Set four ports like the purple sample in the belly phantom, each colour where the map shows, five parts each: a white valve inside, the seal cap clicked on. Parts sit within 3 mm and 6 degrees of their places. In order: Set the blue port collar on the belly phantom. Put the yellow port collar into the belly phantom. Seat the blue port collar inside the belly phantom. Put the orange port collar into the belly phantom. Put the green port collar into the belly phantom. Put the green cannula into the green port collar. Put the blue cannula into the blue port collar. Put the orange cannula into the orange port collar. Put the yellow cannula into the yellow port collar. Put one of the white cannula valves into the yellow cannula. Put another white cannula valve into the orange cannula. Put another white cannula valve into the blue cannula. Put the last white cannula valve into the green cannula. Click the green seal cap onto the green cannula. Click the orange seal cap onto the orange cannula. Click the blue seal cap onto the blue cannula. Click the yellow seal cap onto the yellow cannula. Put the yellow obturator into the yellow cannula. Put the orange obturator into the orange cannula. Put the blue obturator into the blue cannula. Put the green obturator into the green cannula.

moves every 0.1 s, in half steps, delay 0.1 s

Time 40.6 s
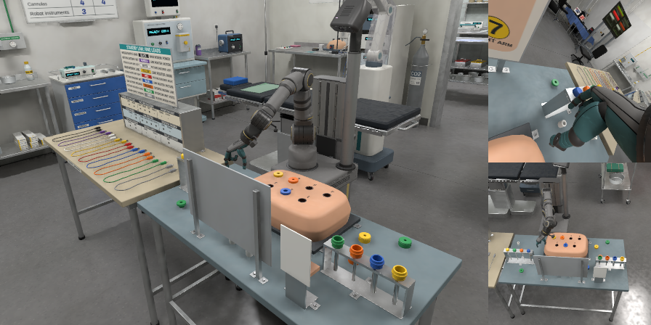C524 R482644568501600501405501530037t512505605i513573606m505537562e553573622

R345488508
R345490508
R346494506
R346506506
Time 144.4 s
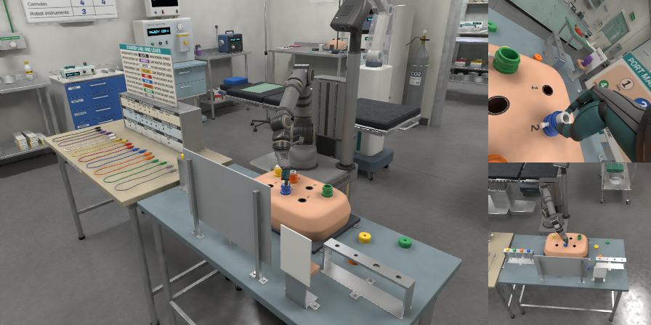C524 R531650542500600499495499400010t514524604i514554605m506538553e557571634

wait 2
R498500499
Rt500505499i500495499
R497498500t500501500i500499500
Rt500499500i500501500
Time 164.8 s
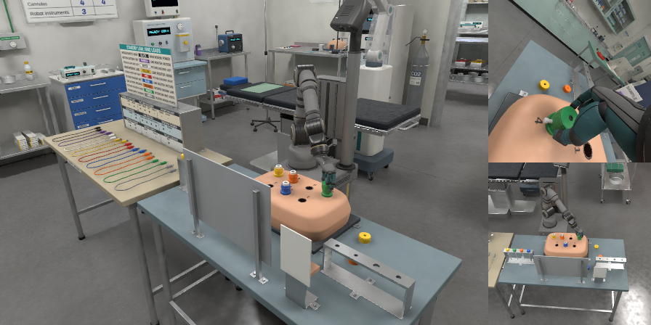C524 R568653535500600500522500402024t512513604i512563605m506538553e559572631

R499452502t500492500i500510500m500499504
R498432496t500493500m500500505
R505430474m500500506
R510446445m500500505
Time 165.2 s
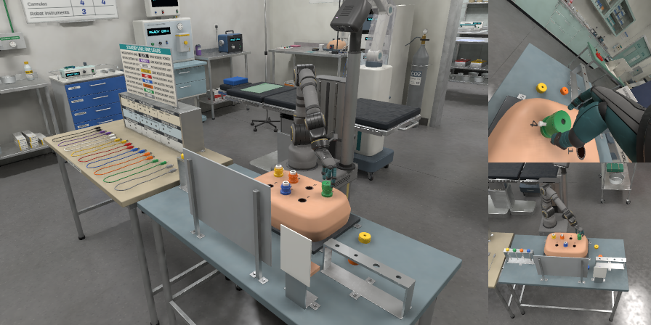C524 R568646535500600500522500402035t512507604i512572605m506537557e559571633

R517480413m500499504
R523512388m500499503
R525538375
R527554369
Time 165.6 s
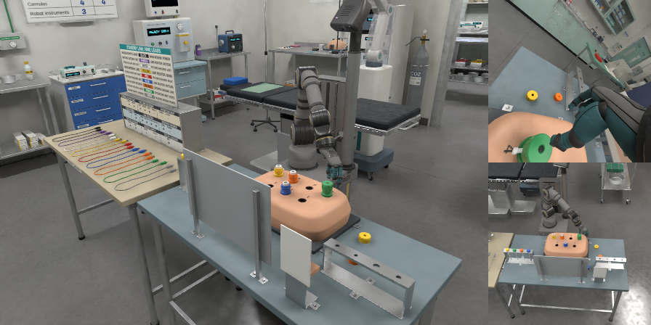C524 R571643522500600501522501402037t512505604i512573605m506536562e560572624

R527560369
R527564369
R529568370e526582377
R527572371
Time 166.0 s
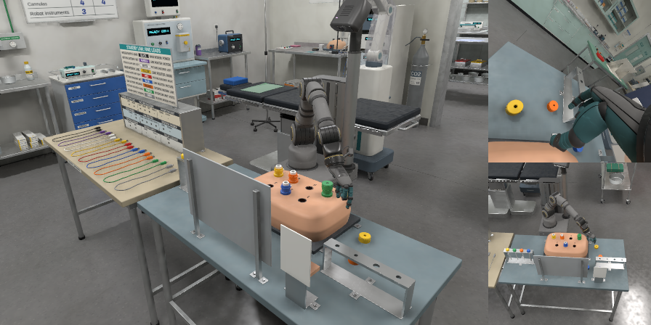C524 R574651502500600502522502402037t512505604i512573605m506536562e562580604

R526580377
R523588388496500499500
R517598416
R511602444
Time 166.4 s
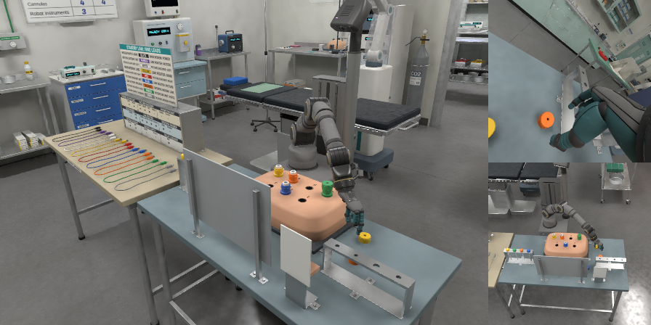C524 R578663483500600501522501402037t512505604i512573605m506536562e565595586

R507592470
R502574487
R499554494
R498536499
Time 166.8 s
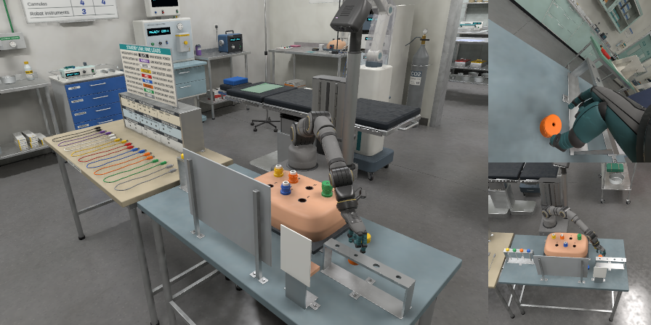C524 R579677478500600500522500402037t512505604i512573605m506536562e566607578

R499524502
R499514502
R499508502
hold
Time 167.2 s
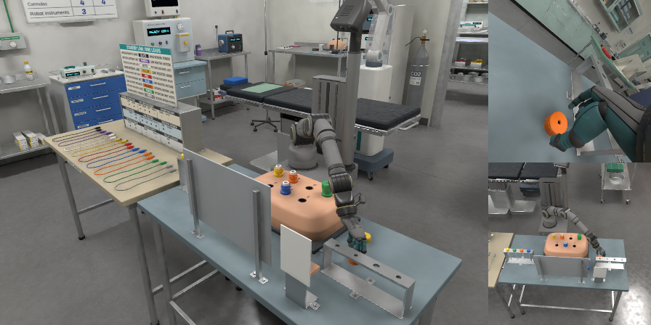C524 R579681478500600500522500402037t512505604i512573605m506536562e565609577

hold
R499500502
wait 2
R499510502t500506500i500495500
R499522504
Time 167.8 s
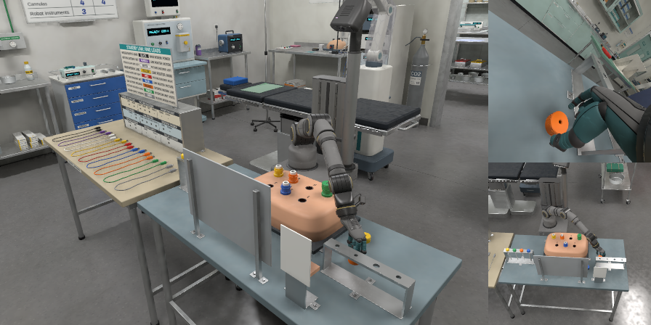C524 R579682478500600500522500402036t512505604i512573605m506536562e565609577

R499528504t500506500i500495500
R498526503t500505500i500495500
Ri500495500
Rt500504500i500495500
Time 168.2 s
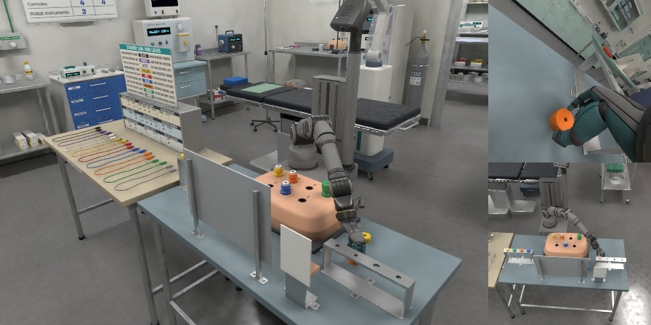C524 R579686478500600500522500402026t512512604i512566605m506536562e565610577

Rt500504500i500495500
R499500502t500504500i501500500
Ri501495499
Rt501510499i502488498m500500498
R499494502t501515497i502483496m500500497
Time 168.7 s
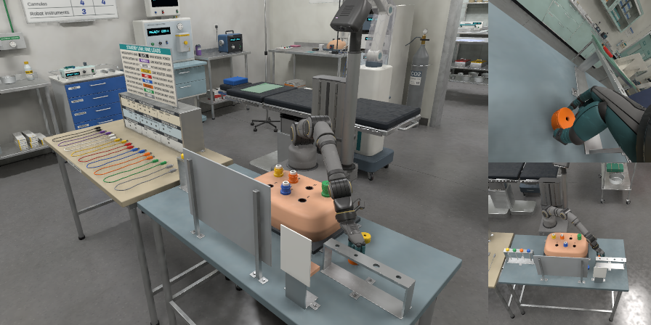C524 R579686478500600500522500402022t512515604i513564605m506536562e565611576

R499486502
R497468500t501517496i501484496m500500497
R497446500500498500500m500500497
R498414503500494500500
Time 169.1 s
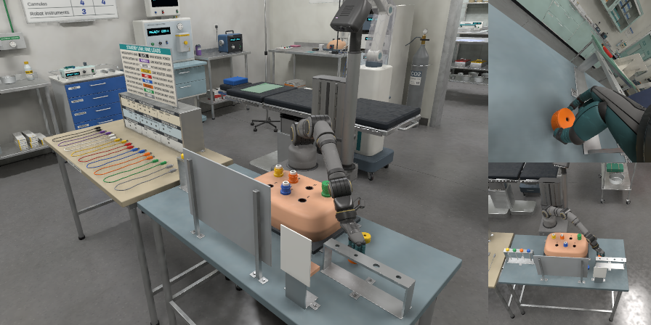C524 R579685478500600500522500402020t513516604i513561605m506536559e565610577

R495384506500490500500m500500497
R488370526500486500500
R476368549500482500500
R463384577500480500500m500501498
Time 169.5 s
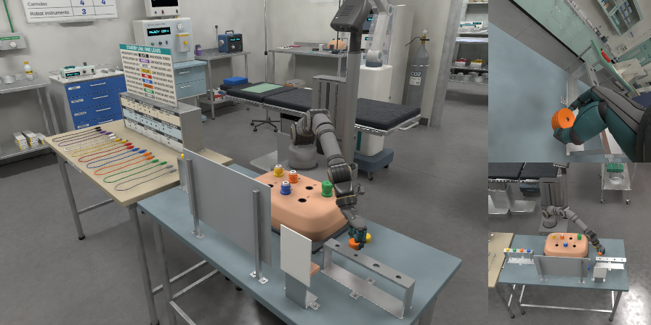C524 R579670479500600500525500403020t513516604i512561605m506536555e564604580

R452402599502478501500
R446424617502478501500
R441442628503478500500
R438454635503478500500
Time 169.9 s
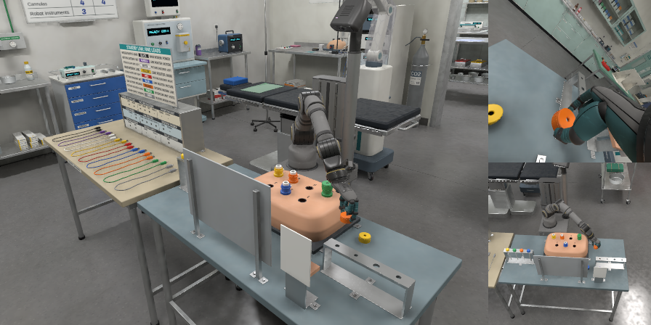C524 R573654492500600499535499407021t513516604i512561605m506537553e558589592

R435462639503478500500
R435466639502478501500
R435468639502478501500
R435470639503478500500
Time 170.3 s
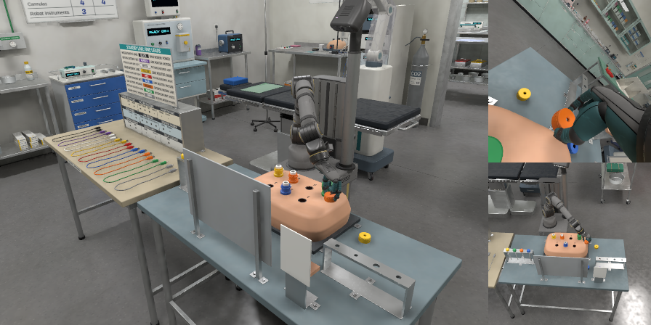C524 R564647512500600499546499411021t513516604i512561605m506537553e553577610

R435470639503478500500
R435470639503478500500
R435468639501478498500
R434470638501480498500
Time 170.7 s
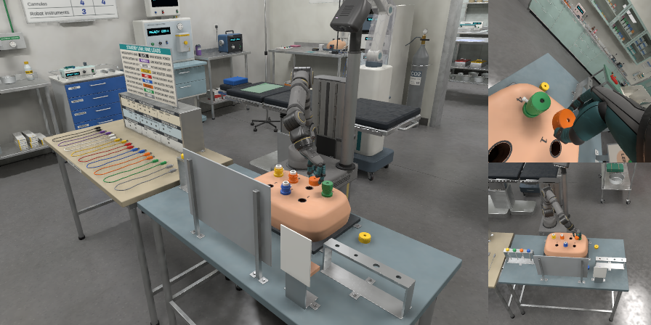C524 R555643533499600499556500417020t513516604i512561605m506537553e556572626

R435474636501480498500
R438482628503482500500e527502572
R445494616503486500500
R461514583503490500500
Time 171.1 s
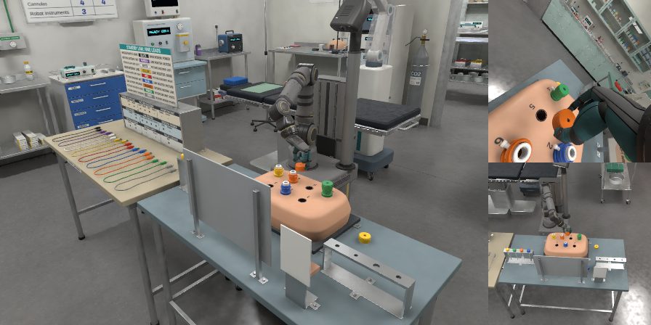C524 R545638554500600499564499423020t513516604i512561605m506537553e562571639

R477532548
R490538520
R495534506
R496524502
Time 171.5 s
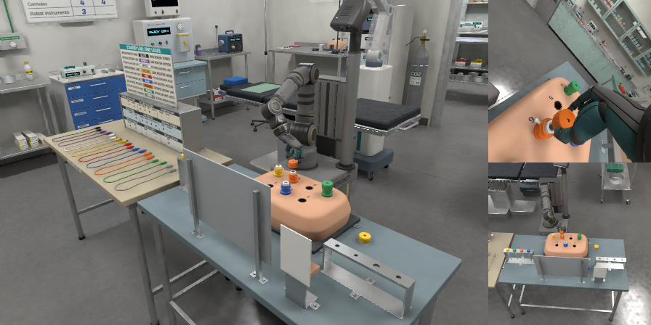C524 R541641564500600499567500426020t513516604i512561605m506537553e564572644

R497516500
hold
hold
hold
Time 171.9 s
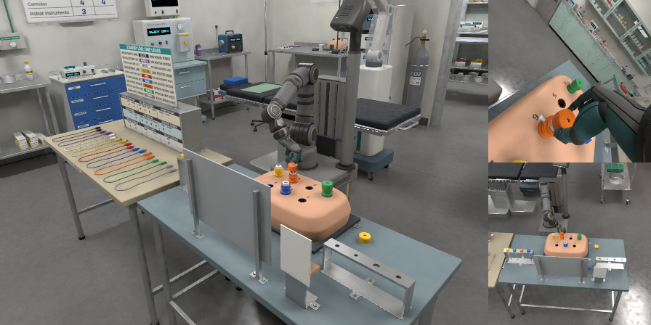C524 R541645565500600500567500426020t513516604i512561605m506537553e563572643

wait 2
R499504502
R500508503
R500512503
R500512500
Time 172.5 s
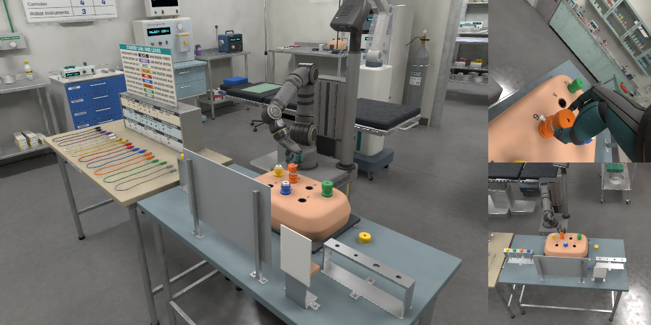C524 R541645565500600500567500426020t513516604i512561605m506537553e563572643

R500514500
R500514500
R499514502
R497514500
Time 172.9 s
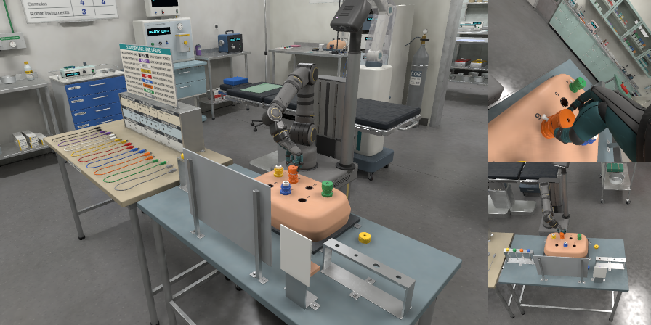C524 R541647565500600500567500426020t513516604i512561605m506537553e562572642

R497514500
R498516499
R498516499
R498516499
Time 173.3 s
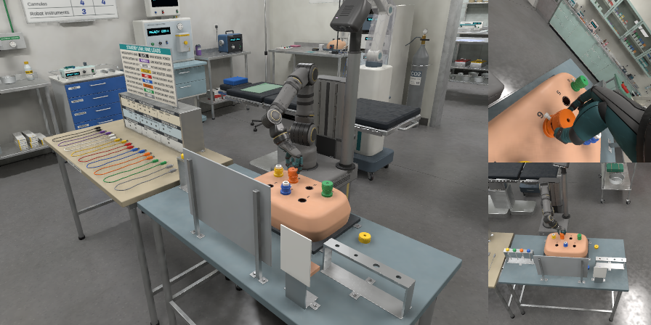C524 R541650565500600500567500426020t513516604i512561605m506537553e562572641

R497516500
R497518500
R497518500
hold
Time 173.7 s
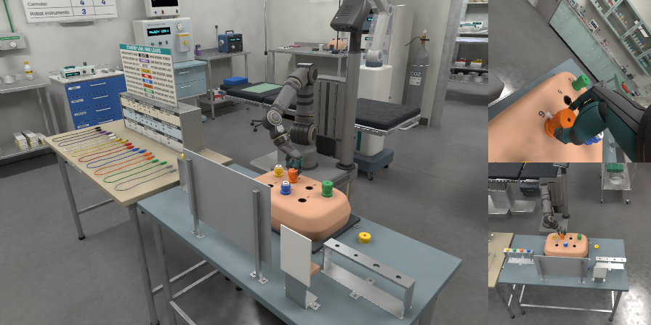C524 R541651565500600500567500426020t513516604i512561605m506537553e561571641

R498514499
hold
hold
Rt500516497m500501499
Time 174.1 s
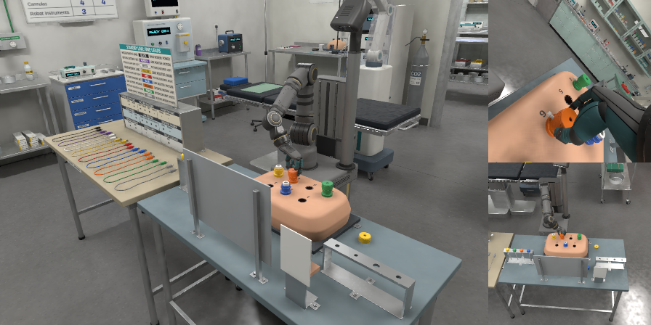C524 R541652565500600500567500426020t513516604i512561605m506537553e561571640

hold
Rt500508499i502492499
R497508500t501500500i500500501m500499501
R497506500t500499500i500501500
Rt500499500i500501500
R498494499t500498500i500502499
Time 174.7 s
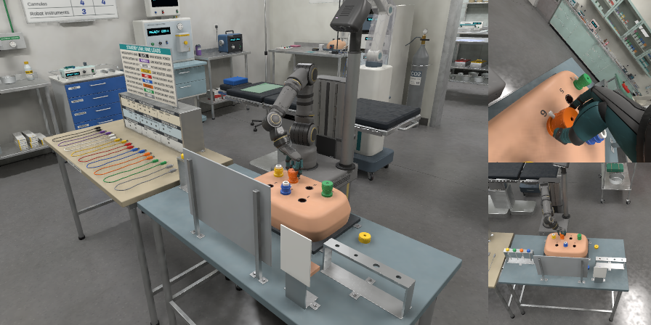C524 R541653565500600500567500426022t513515604i512562605m506537553e561571640

R498484499t500497500i500502500
R498464499t500491500i500509500m500500503
R497436500t499493500m500500505
R496424482501506498500i500507500m500499506
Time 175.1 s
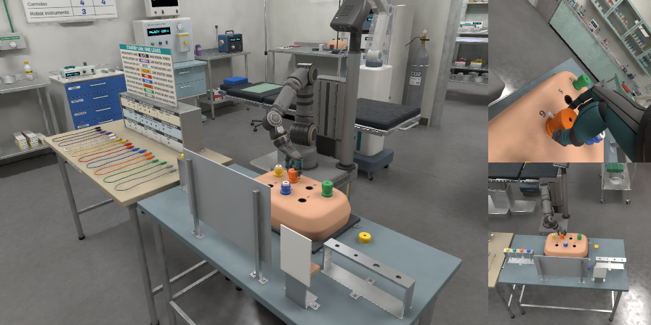C524 R541651565500600500567500426028t513511604i512566605m506537554e562572641

R495430452504514495500t500498500m500500505
R492454412506524492500m500500504
R490484381507534490500
R489506360507540488500i501500500
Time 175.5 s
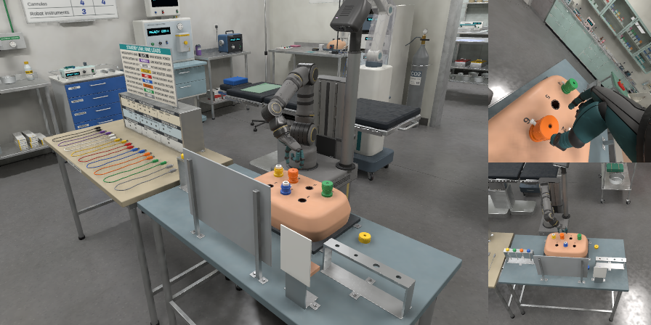C524 R541641560501600501563500422036t513506604i512573605m506537561e562571640

R489524353507546488500
R488532350505548486500
R488538350505548486500
R488538350503548485500
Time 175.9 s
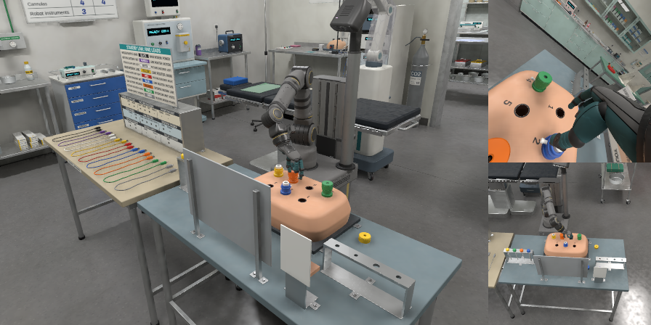C524 R539642538508600505545501411036t513506604i513573605m506537562e554573625

R488540350502548484500
R487540349502550484500
R487542352499550484500
R487544352499550484500
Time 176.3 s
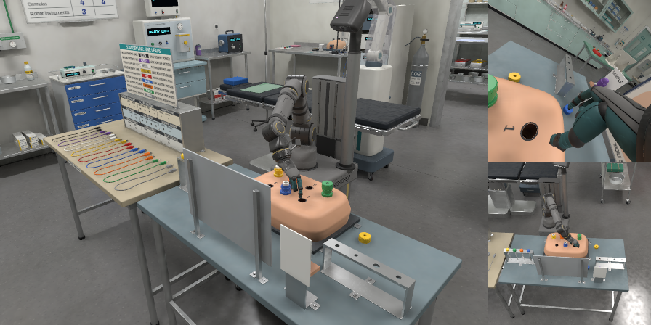C524 R537648516518598505521501402036t513506604i513573605m506537562e547579608

R488550355498550486500
R489562363496548485500
R489580376496548485500
R491598401495544486500
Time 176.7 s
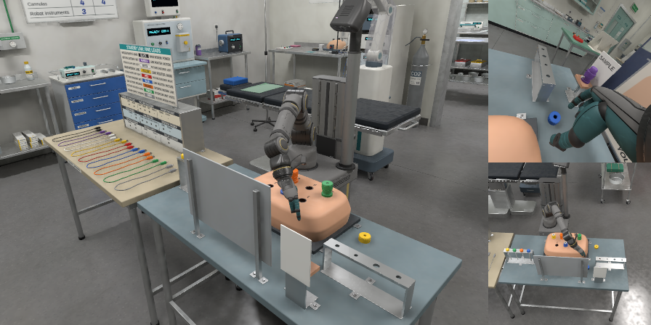C524 R536655493526597500496501400036t513506604i513573605m506537562e545591592

R493614435497540488500
R496610468496530492500
R497596488496520495500
R500572497497512498500
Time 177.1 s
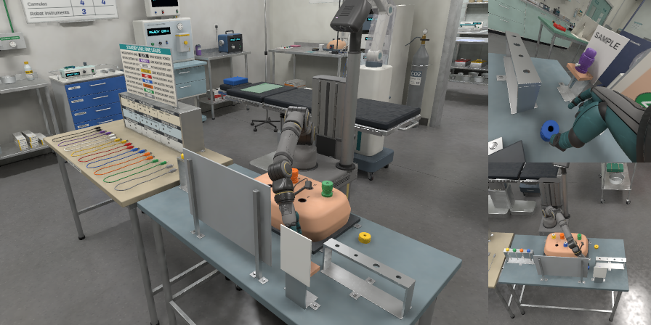C524 R535671480532594493475501403036t513506604i513573605m506537562e545604582

R503550500
R504532501
R504520501
hold
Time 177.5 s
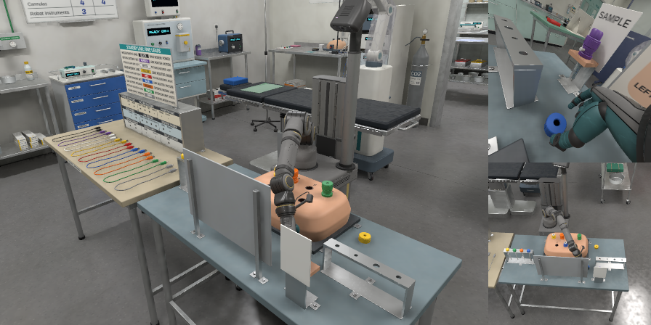C524 R535680480533594490470500405036t513506604i513573605m506537562e545607580

R500504500
R500502500
hold
hold
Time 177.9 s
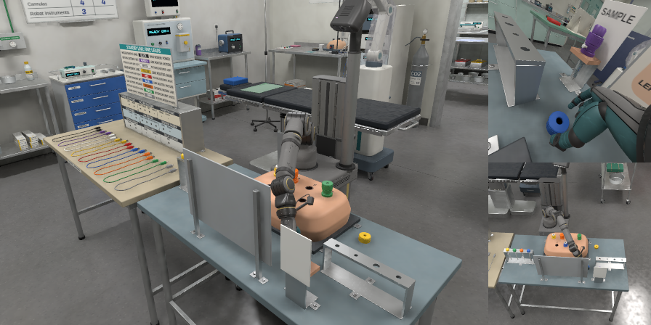C524 R536682480532594490470500405036t513506604i513573605m506537562e545607580

hold
R502510501t500504500i500496500
R506520502t500506500i500494500
R507524500i500494500
R507522500t500505500i500495500
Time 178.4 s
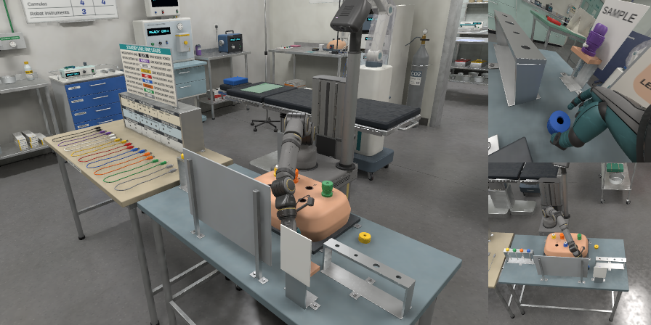C524 R536683479532594490470500405032t513508604i513570605m506537562e545608579

R503514500t500504500i500495500
Rt500504500i500495500
R500502500t500504500i500496500
Rt500504500i500499500
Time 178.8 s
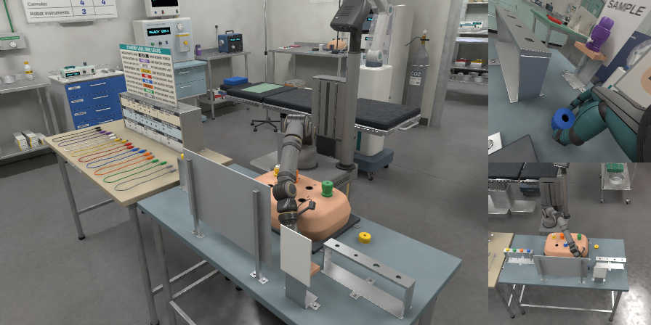C524 R537686479532594490470500405024t513514604i513563605m506537562e545609579

Rt500505500i500496500
Rt500510498i501489498m500500498
R499494502t501515497i502484496m500500497
R499486502
R499468502t501516497i502484496m500500497
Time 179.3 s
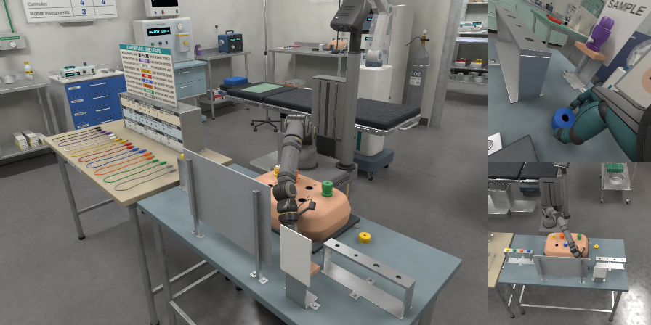C524 R537686479532594490470500405021t513516604i513561605m506537560e545609579

R498446503
R497416510m500500497
R496390522
R495380548
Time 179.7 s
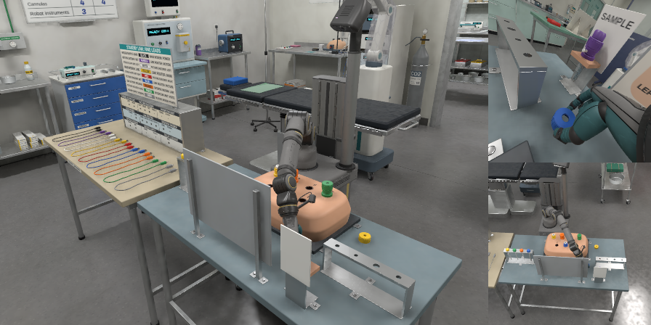C524 R537678480532594490470500405021t513516604i514561605m506537557e546606580

R490382575m500500498e516402573
R487396602e513398591
R484410620e511400603
R483424631m500501498
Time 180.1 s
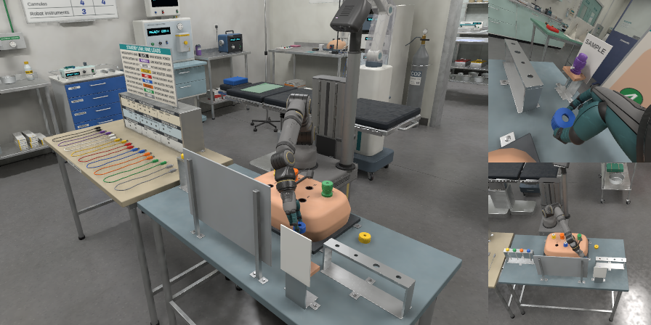C524 R536661490532594489470499405021t513516604i514561605m506537555e548592590

R481434637
R480440642
R482444643
R482444643
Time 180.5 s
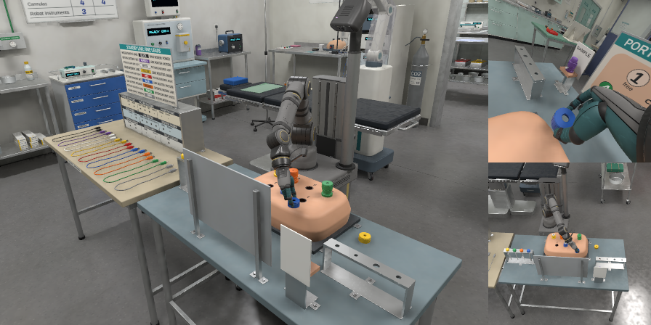C524 R534650511532594489469499405021t513516604i514561605m506538553e550579607

R482446643
R482452636
R483462624
R487484595
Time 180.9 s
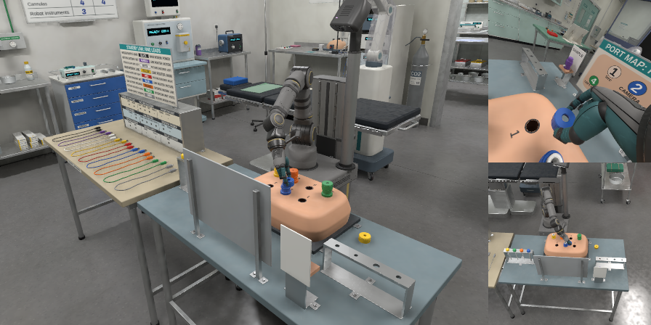C524 R531642532532594488469499405021t513516604i514561605m506538553e555572626

R491506563
R495520531
R496524512
R496520505t502517497
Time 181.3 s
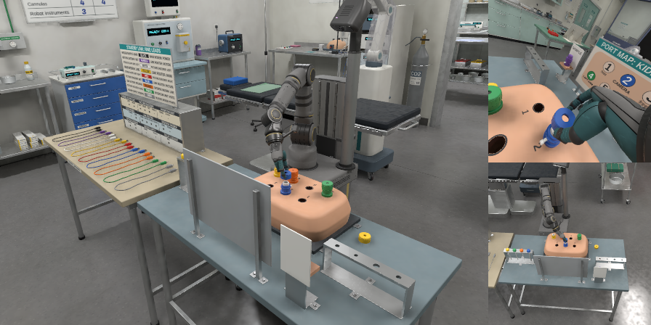C524 R530642542532594489470499405021t513516604i514561605m506538553e558571636

R499516502
hold
hold
hold
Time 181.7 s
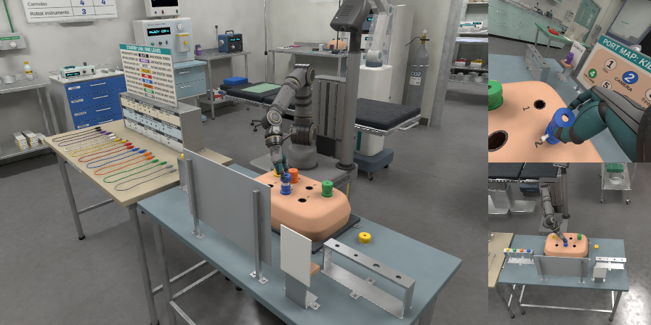C524 R530645542533594490470500405021t513516605i514561605m506538553e558571635

hold
R497500500
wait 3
R498504499
R497508498
R497514498
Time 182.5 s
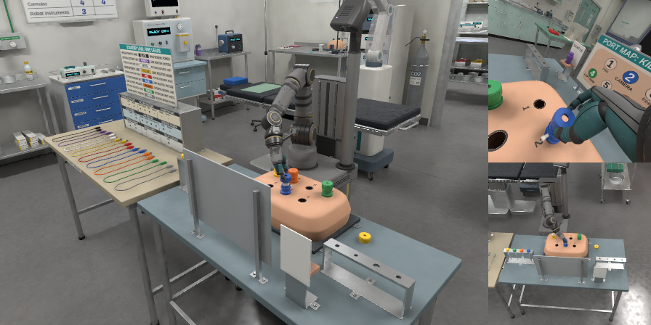C524 R530645542532594490470500405021t513516605i514561605m506538553e558571635

R498514499
R497516500
R499516502
R497516500
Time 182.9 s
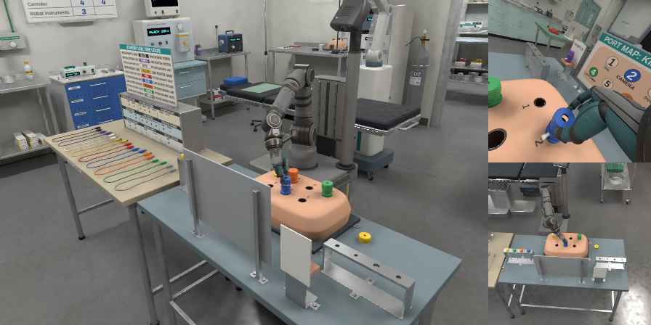C524 R530647542532594490470500405021t513516605i514561605m506538553e557571634

R497516500
R498514499
R500514500
R500514500
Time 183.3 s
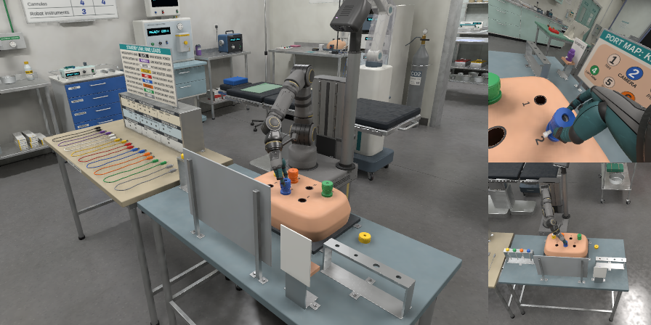C524 R530650542533594490470500405021t514516605i514561605m506538553e556571632

R499516502
R499518502
R499520502
hold
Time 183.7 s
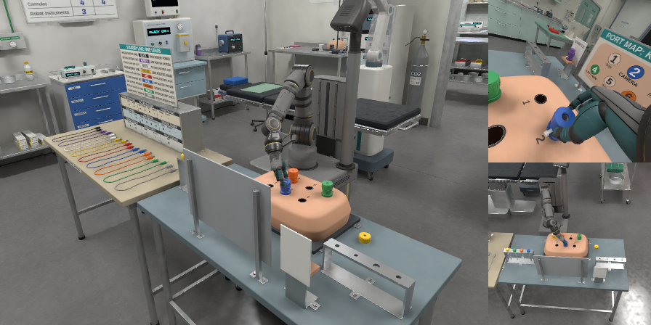C524 R530651542532594489470499405021t515516605i514561605m506538553e556571632

hold
hold
R500512500
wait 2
Rt500513498i500488498
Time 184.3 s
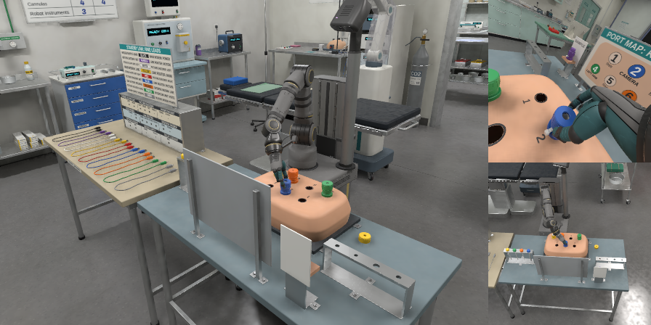C524 R530652542533594489470499405021t515516605i514561605m506538553e556572631

R500508500t500504499i500496499
Rt500499500i500501500
R500506500t500499500
R498494499t500498500i500501500
R497478500t500498500i500502500
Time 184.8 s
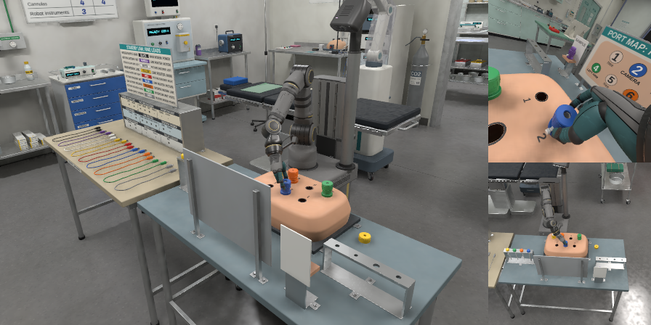C524 R530653542533594490470500405024t515514605i514563605m506538553e556572631

R497452500t500494500i500506500m500500501
R503430500500502500500t499492500i500509501m500499505
R524422488500504503500t498493500m500498506
R550430472501510506500t498496500i499504500m500499506
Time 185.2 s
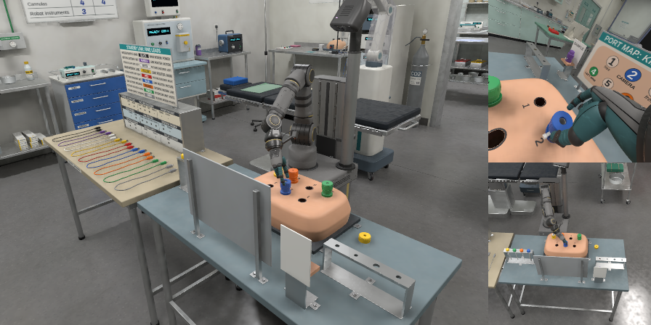C524 R530646542532594489469500405033t514508605i514570606m506537556e557571633

R582454456504514508500t499499500m500500505
R607480442505518511500
R620502434505522514500
R628514430505524514500
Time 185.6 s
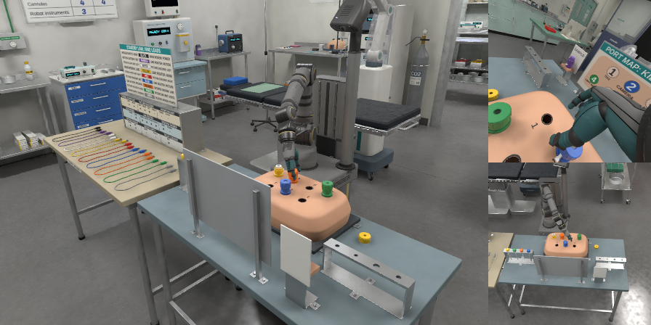C524 R542639535527596490463501407036t513505605i513573605m506536562e560571636

R631520430505524514500
R632520428505524514500
R630522427505524514500
R629522426502526514500
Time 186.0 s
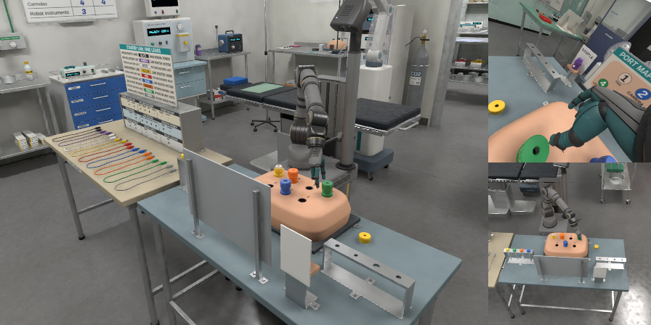C524 R562643524519598492452502412036t513506605i513573605m506536562e560572629

R626528426502526514500
R625536428503526512500
R619552433505526514500e547566371
R609572439508526513500
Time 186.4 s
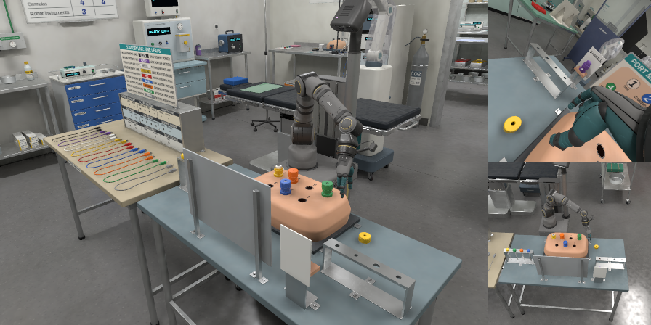C524 R581647513511599493441501419036t513506605i513573605m506536562e559576611

R586596454508524513500
R561616468509524512500
R533624482507520510500
R514620491507516508500
